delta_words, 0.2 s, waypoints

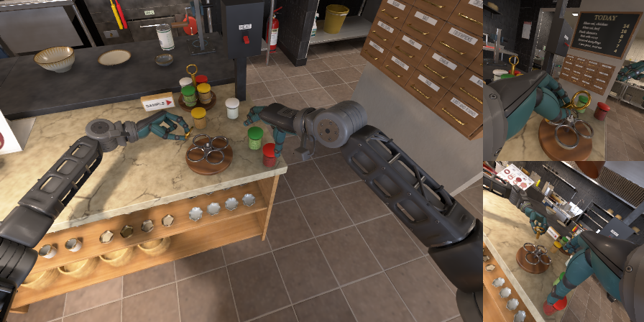R 57 428 421, -23 94 25, -64 -34 69, 96, tips 15 -12 123, 24 105 124, 6 106 125, -10 40 66. L -182 501 508, 85 51 -12, -33 34 -88, 10, tips 15 -34 124, 24 -59 126, 7 -59 125, -11 -43 55. Head 16 52. Camera 627, 0 78 62, 100 0 0

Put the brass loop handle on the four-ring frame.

R right 0t500500500i499500500m500500500r500500500 L right 13 up 11 away 3 tipnear 4 ccw 5 tipright 7 close 10t502486496i498508497m500506497r500500500
